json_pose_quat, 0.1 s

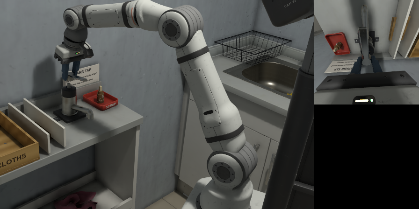R 681 -110 161, 23 -8 -97, 33 94 0, 29. Camera -69 909 724, 33 -82 -47, -91 -41 7
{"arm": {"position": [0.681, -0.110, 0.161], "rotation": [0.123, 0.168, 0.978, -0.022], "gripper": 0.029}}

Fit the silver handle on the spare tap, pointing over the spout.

{"arm": {"position": [0.684, -0.108, 0.160], "rotation": [0.118, 0.176, 0.977, -0.022], "gripper": 0.000}}
